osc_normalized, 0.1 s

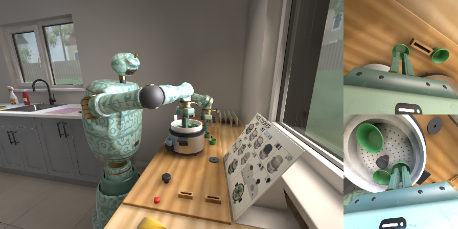R 478 -14 170, 0 0 -100, 71 -71 0, 9. L 588 255 72, 0 0 -100, 26 -97 0, 9. Base. Camera 615 -840 457, -24 94 -24, 97 24 -3

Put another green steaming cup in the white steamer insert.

[0.000, 0.000, 0.000, 0.000, 0.000, 0.000, 0.83, 0.003, 0.001, -0.042, 0.000, 0.000, 0.000, 0.83, 0.000, 0.000, 0.000]
